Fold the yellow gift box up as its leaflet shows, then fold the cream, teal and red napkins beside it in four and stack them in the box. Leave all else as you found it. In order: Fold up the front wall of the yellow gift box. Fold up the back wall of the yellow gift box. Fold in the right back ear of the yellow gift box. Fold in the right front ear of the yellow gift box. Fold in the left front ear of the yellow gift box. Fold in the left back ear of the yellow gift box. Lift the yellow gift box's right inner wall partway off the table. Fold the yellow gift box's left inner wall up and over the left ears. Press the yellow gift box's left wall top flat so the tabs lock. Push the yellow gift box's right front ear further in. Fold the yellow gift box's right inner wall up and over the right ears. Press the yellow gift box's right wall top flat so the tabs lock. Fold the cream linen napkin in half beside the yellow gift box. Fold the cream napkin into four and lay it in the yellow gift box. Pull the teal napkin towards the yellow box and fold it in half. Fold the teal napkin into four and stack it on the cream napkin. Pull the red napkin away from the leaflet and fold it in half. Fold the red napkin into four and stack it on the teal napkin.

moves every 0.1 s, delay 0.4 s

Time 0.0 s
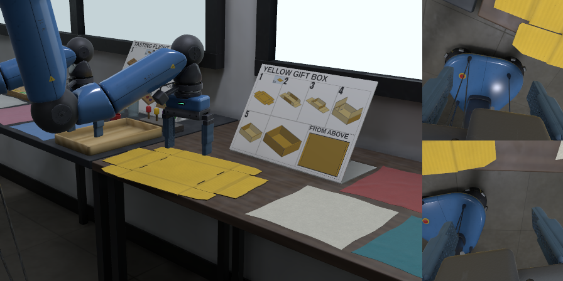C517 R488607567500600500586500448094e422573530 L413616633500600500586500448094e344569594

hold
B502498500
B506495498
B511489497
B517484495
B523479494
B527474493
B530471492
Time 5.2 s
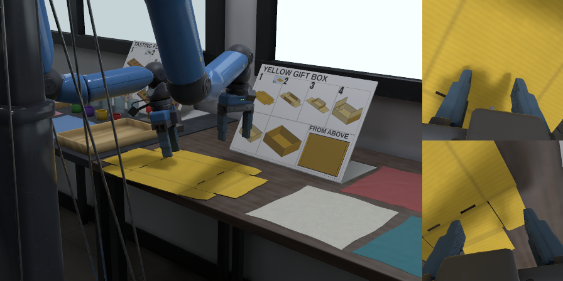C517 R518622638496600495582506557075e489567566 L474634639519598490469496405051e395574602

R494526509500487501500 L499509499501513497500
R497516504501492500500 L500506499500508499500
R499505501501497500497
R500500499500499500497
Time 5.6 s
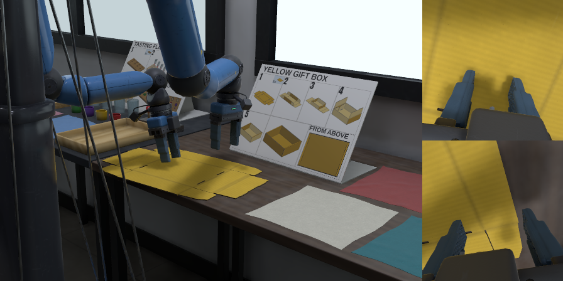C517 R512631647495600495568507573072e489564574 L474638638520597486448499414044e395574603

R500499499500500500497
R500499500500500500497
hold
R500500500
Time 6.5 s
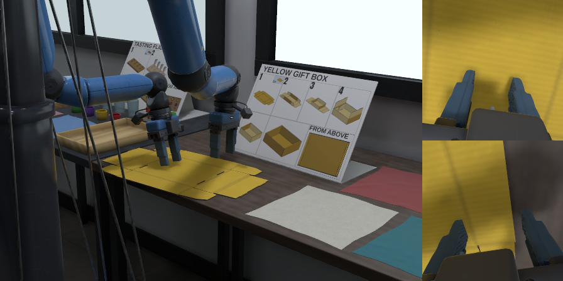C517 R511637648496600494559507580069e489562578 L474640638520597484440500420044e396574603

R499499500 L499499500
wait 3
R499505499 L499502499
R499509499 L499504499
R499510499 L499505500
R499510499 L499505500
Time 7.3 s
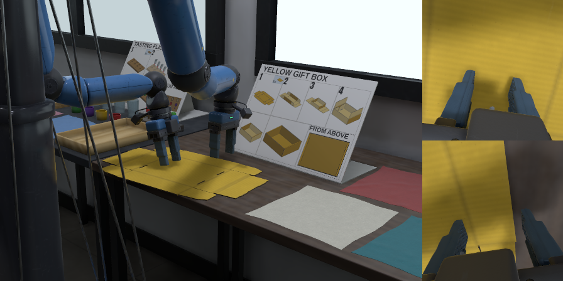C517 R511637648496600494559507580069e489562577 L473640638520597484440500420044e395574603

R499507499 L500504500
R499504500 L500503500
R500504500 L500505500
R501504500 L500506500
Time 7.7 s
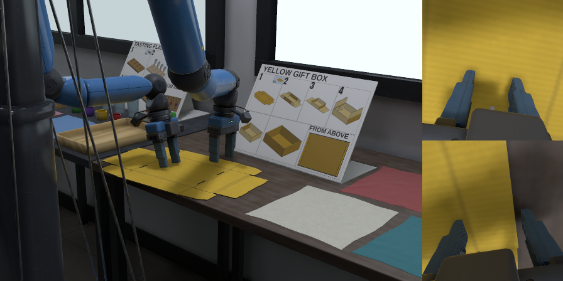C517 R511641648496600494559507580069e489562578 L473642638520597484440500420044e395574603

R501502501
hold
hold
R501501501500501500497
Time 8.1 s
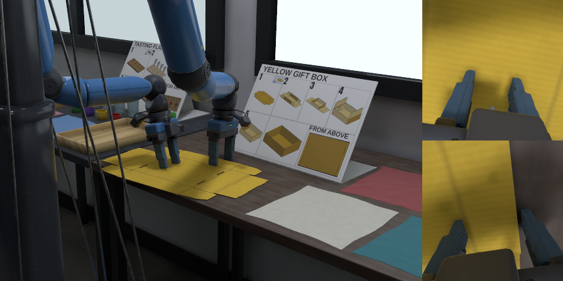C517 R510643648496600494559507580069e489561579 L473642638521597485440500420044e395574603

hold
hold
R501500500
R501500500500500501497
hold
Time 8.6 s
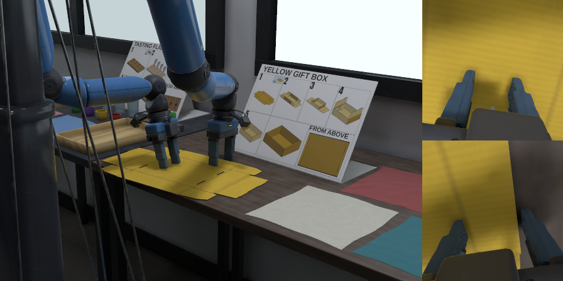C517 R510643648496600495560507580069e489561578 L473642638521597485440500420044e395574603

R500501501500500500497
hold
R500500501499500500497
hold
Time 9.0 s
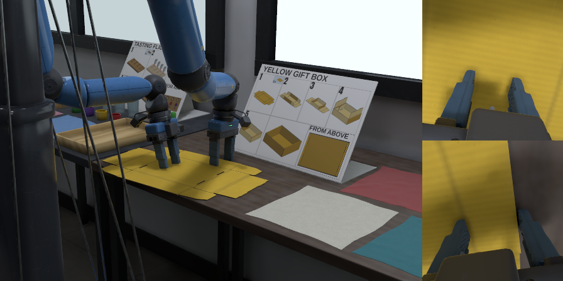C517 R510643648495600495560507580063e489561578 L473642638520597485440500420044e395574603

R500500500500500500497
hold
R499501499500499500497
L500506500
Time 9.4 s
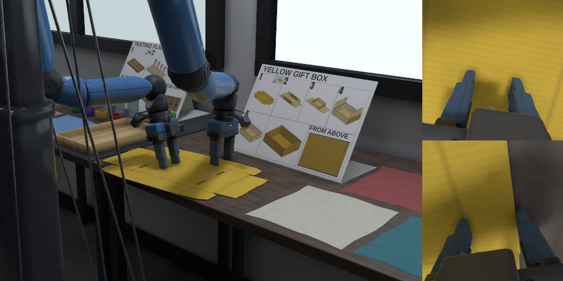C517 R510643648496600494560507580057e489561579 L473642638520597485440500420044e395574603

R499501499499500501497
hold
hold
R498500498
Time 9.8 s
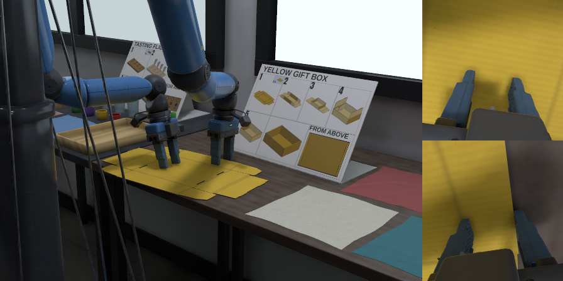C517 R511643648496600495560506580053e489561578 L473642638520597485440500420044e395574603

R498498498
R498496498
R498495497
R498494497
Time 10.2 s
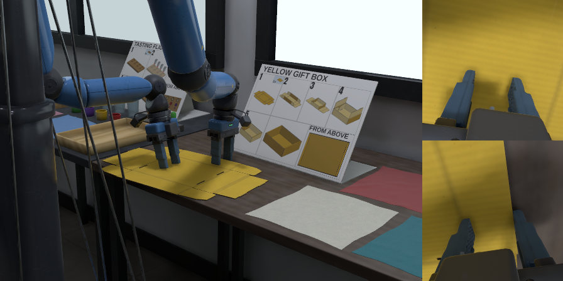C517 R511642648496600495560506580051e489561578 L473642638520597485440500420044e395574603

R498494497
R499493500
R499493499
R499493498
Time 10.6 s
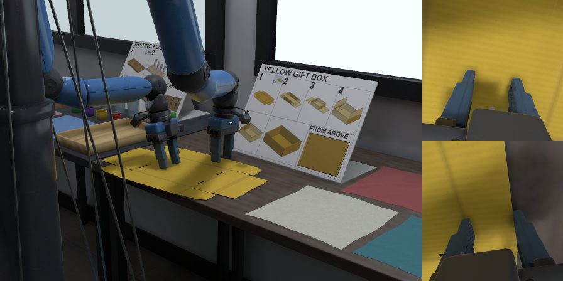C517 R510640647496600495560507580050e489562577 L473642638520597485440500420044e395574603

R498493498
R498493497
R498493497
R498493497
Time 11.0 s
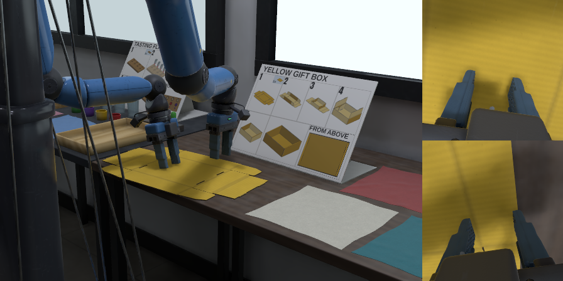C517 R509637647496600495560507580050e488563576 L473642638520597485440500420044e395574603

R498495497
R499498498
hold
R500500501
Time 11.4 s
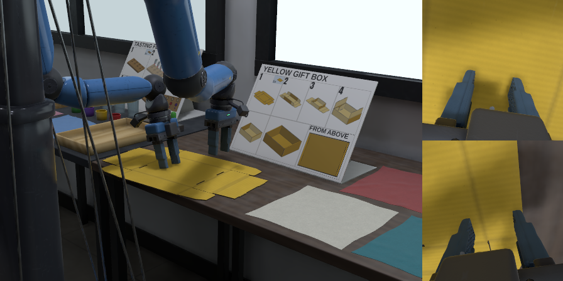C517 R508634645496600495560507580050e487564573 L473642638520597485440500420044e395574603

hold
R500501501500500500524
R500502504
R499504507500500500536
R499506507
R499508505501500499500
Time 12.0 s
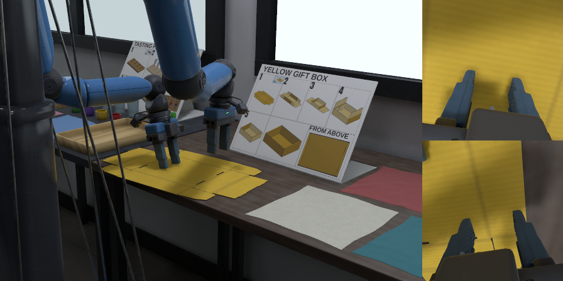C517 R508632644496600495560507580050e486565572 L473642638520597485440500420044e395574603

R499509503
R500509502
R501509502
R500509501501500500500
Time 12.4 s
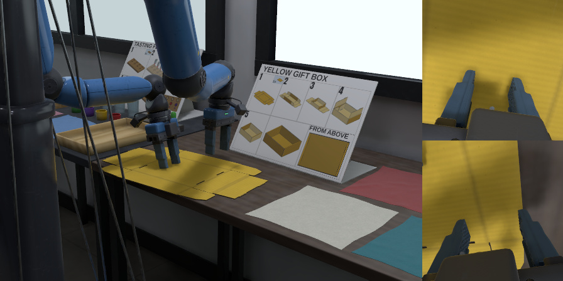C517 R507633646496600495560507580063e487564574 L473642638520597485440500420044e395574603

R500509501
R500509501
R501508501500500499500
R501507501
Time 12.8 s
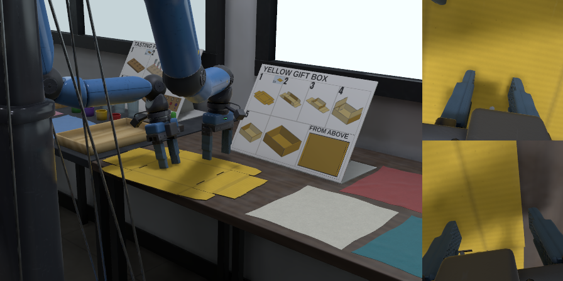C517 R507638647497600496560506580086e486564575 L473642638520597485440500420044e395574603

R501506501
R501505501
hold
R500503500
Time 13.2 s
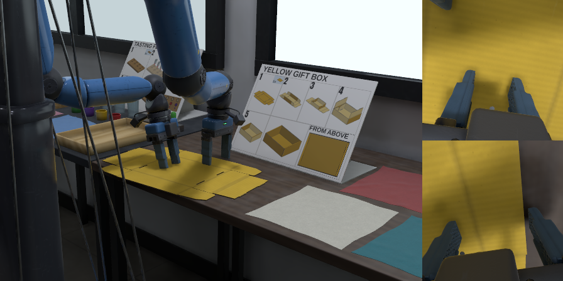C517 R507641647497600497560505580086e486564575 L473642638520597485440500420044e395574603

hold
hold
R500502500499500501497
hold
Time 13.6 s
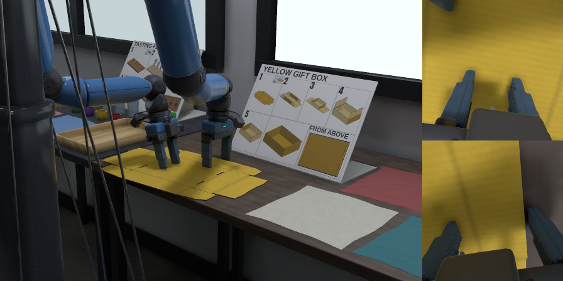C517 R507643647498600497560504580086e486563575 L473642638520597485440500420044e395574603

hold
R500502500500500501497
hold
R500501500499500500497
hold
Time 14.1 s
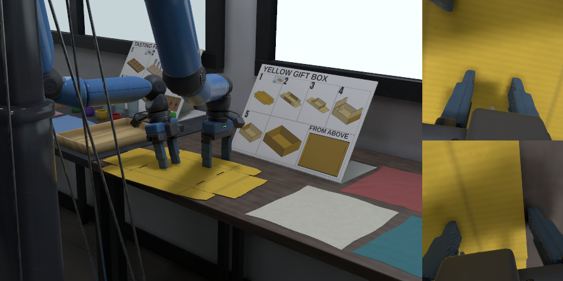C517 R507643647498600497560504580083e486563575 L473642638520597485440500420044e395574603

R500501500499500501497
hold
R500502500500500500497
hold
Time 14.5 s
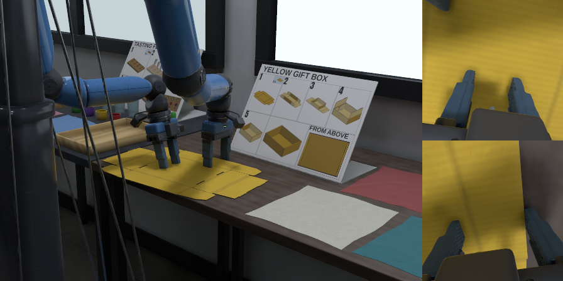C517 R507643647498600497560503580077e486564575 L473642638520597485440500420044e395574603

R499501499499499501497
hold
hold
hold
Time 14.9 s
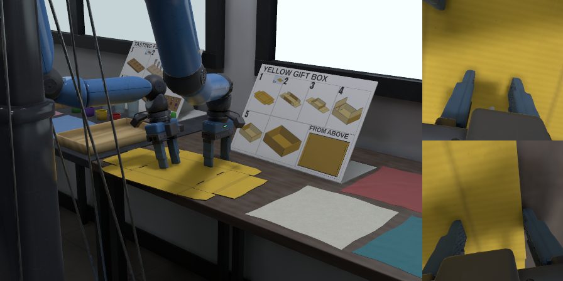C517 R507643647498600497560503580072e487563575 L473642638520597485440500420044e395574603

hold
hold
hold
hold
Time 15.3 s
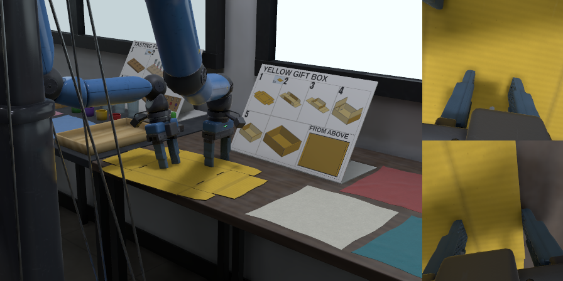C517 R507643648498600497560504580070e487563576 L473642638520597485440500420044e395574603

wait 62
R499500498
R499499498
R499498498
R498498498
R498498498
R498497498
R498497498
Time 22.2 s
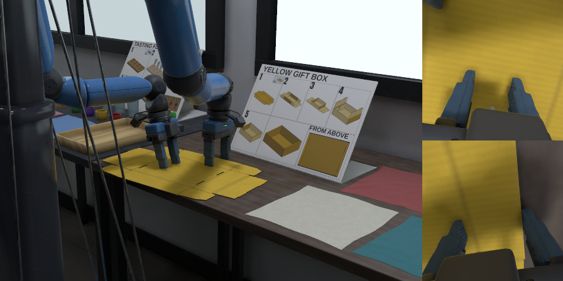C517 R507643648498600497560504580070e487563575 L473642638520597485440500420044e395574603

R498497498
hold
hold
hold
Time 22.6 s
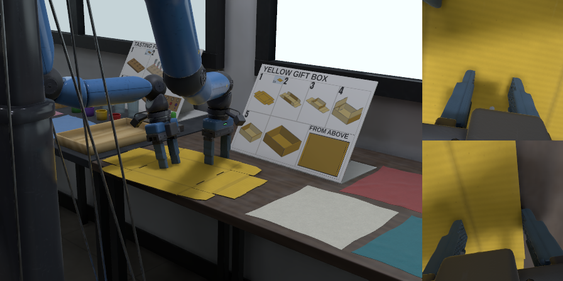C517 R507641647498600497560504580070e486564575 L473642638520597485440500420044e395574603

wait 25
R498499498
R498495497
R496490495
R495486493500500500497
R495484494500500500496
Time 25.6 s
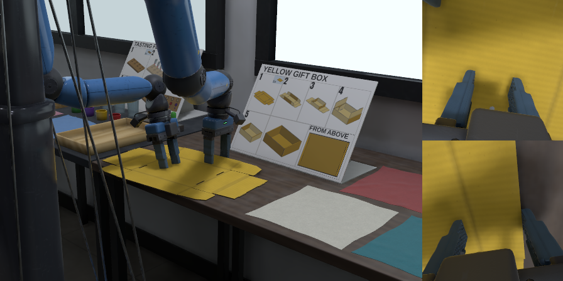C517 R507641647498600497560504580070e486564574 L473642638520597485440500420044e395574603

R494485492
R493487490
R496492493500500500497
hold
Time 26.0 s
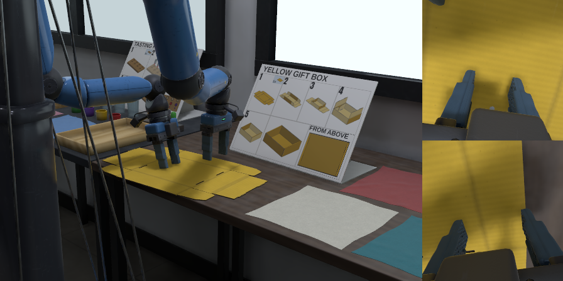C517 R505636645498600497560504580069e485565571 L473642638520597485440500420044e395574603

hold
hold
hold
hold
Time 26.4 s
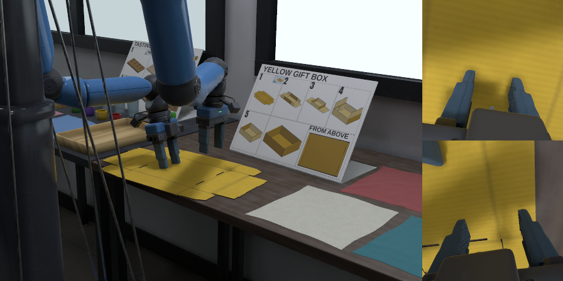C517 R503631642498600497559503580062e483568566 L473642638520597485440500420044e395574603

hold
hold
R501501502
R501502503
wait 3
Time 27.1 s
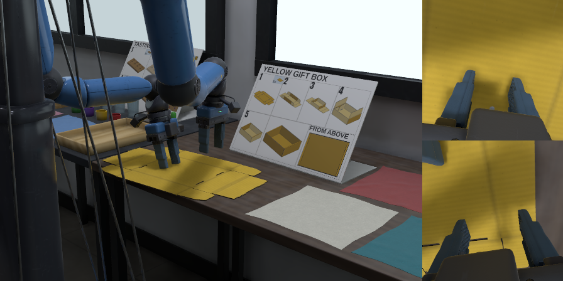C517 R503631642498600497559504580062e483568566 L473642638520597485440500420044e395574603

R504501504499500500516
R507503508499501500524
R507506509
R506509506
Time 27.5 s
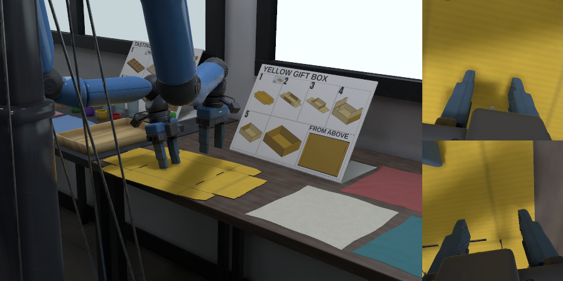C517 R503631642498600497559504580062e483568567 L473642638520597485440500420044e395574603

R505510505
R503511504
R502512503
R502512503
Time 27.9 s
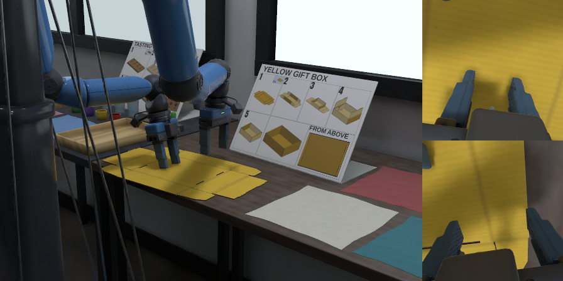C517 R505633645498600496560504580086e485566570 L473642638520597485440500420044e395574603

R501511502501501500500
R501511501
R501510500
R501507501
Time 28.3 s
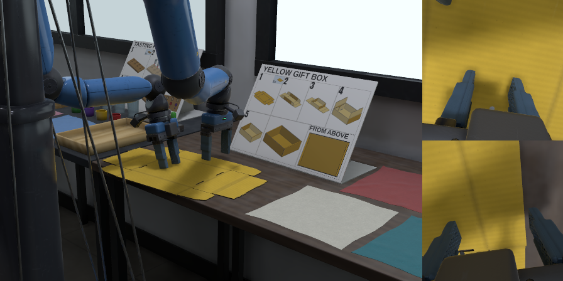C517 R506638646498600496560504580086e486565573 L473642638520597485440500420044e395574603

R500506501
R500506501
hold
hold
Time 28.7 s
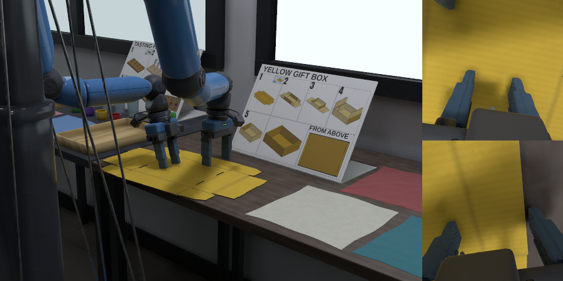C517 R507642646498600497561504579086e486564574 L473642638520597485440500420044e395574603

hold
R500503501499500501497
hold
hold
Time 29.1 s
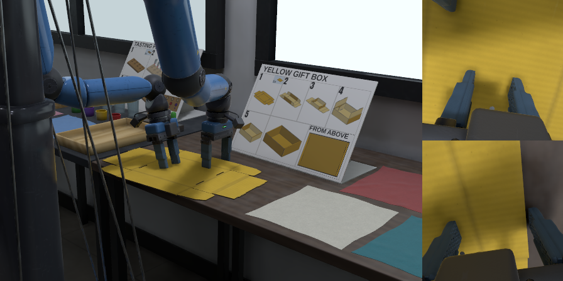C517 R507643646498600498561503579086e486564574 L473642638520597485440500420044e396574603

R501503500500500501496
hold
R500503500499500500497
hold
R500503500499500501497
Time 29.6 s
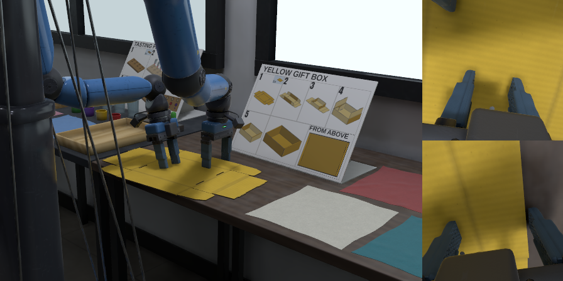C517 R507643646498600497561503579086e486564574 L473642638520597485440500420044e396574603

hold
R500503499500500500497
hold
hold
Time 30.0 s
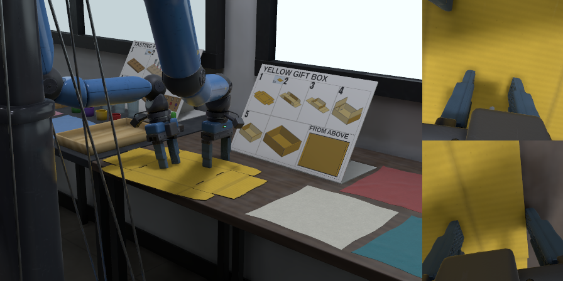C517 R507643647498600497561503579080e486564574 L473642638520597485440500420044e395574603

R499503499499499501500
hold
hold
R499503499500500500497
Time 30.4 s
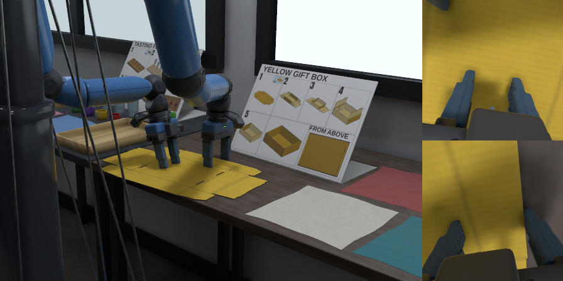C517 R507643647498600498561503579075e486564574 L473642638520597485440500420044e395574603

hold
hold
hold
R499503498499500501500
hold
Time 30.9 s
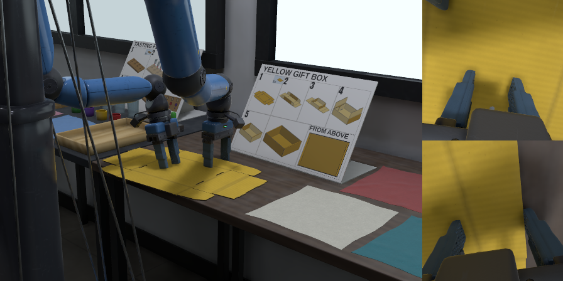C517 R507643647498600498561503579075e486564574 L473642638520597485440500420044e395574603

hold
hold
hold
hold
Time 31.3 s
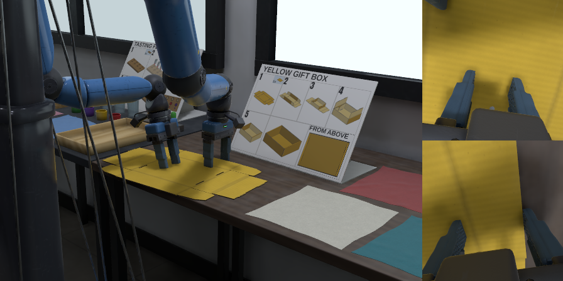C517 R507643647498600498561503579073e486564575 L473642638520597485440500420044e395574603

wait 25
R498500498
R498494497
R497487496
R496483494
R493482492
R493481491500500500497
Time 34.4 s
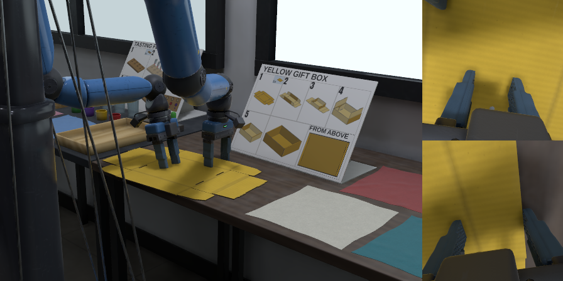C517 R507643647498600498561503579073e486564574 L473642638520597485440500420044e395574603

R492484489
R490487487
R495490494499500501497
R506493508
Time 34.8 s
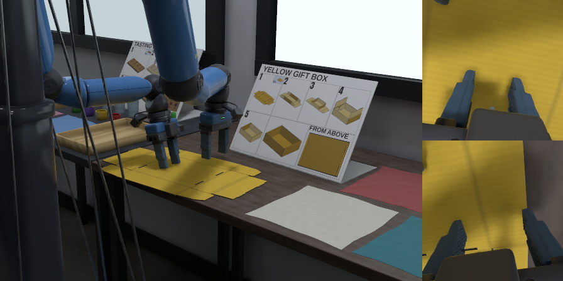C517 R505635644498600497561503579072e485566570 L473642638520597485440500420044e395574603

R515498520500500500497
R519505526
R516507521
R509503510
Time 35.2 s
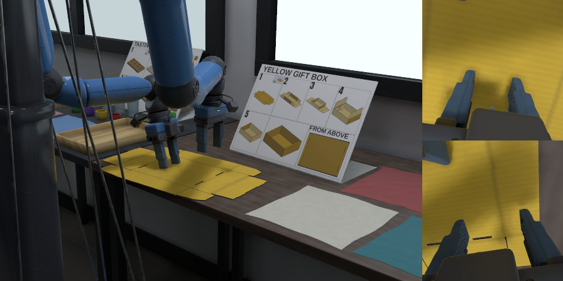C517 R502629640497600497561504579066e483569565 L473642638520597485440500420044e395574603

R502501502
hold
hold
hold
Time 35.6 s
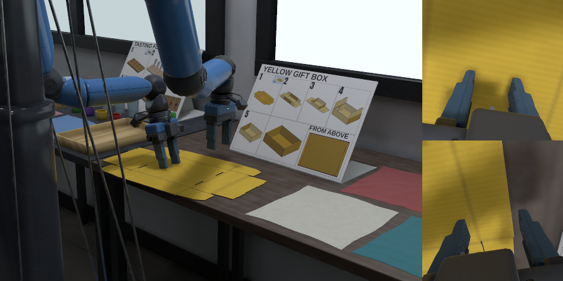C517 R509630649497600497561504579063e487564575 L473642638520597485440500420044e395574603

R493500491501500499504
R485498481503500498509
R481498476504500497500
R481498477504500497514
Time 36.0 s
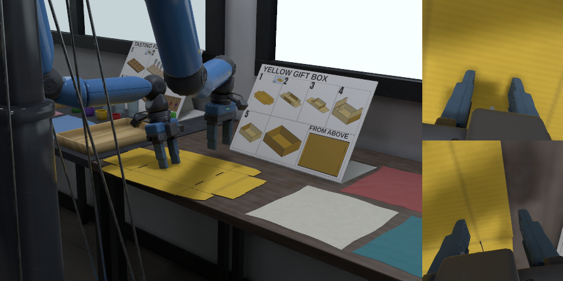C517 R509630649498600498561503579063e487563575 L473642638520597485440500420044e395574603

R481498477503500497500
R482499477503500497505
R482500478504500498500
R482500478504500498505
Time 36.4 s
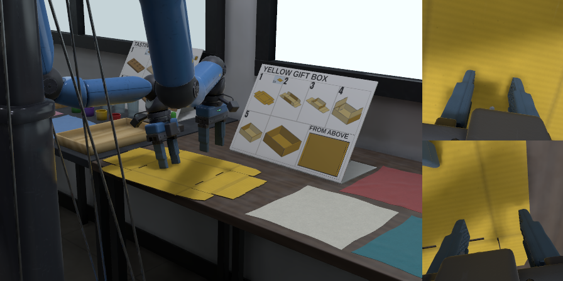C517 R502629641501600502561497579071e483569564 L473642638520597485440500420044e395574603

R482500477503500497500
R482501477503500497500
R482501477504500498500
R482502477504500498500
